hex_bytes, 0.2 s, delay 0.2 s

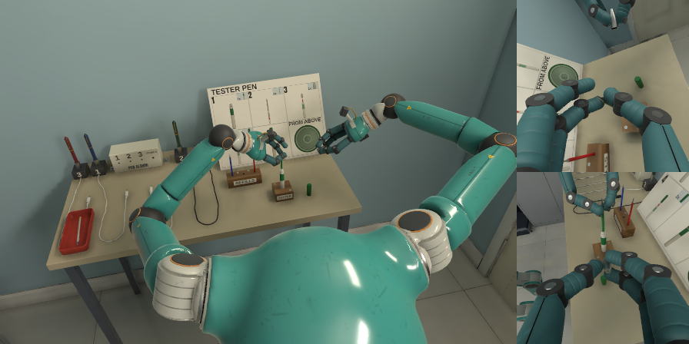R 161 675 949, -81 58 0, 0 0 100, 1, tips 0 -8 146, 12 11 148, -12 8 146. L 33 682 950, 70 56 44, 13 51 -85, 3, tips 0 9 145, 12 -17 147, -12 -5 144. Base. Camera 863, -4 62 78, 100 6 0

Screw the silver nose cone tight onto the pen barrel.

800800800800800800FFF80080080080080080080080080076B877881800800800FFF800800800800800800800800800800800800
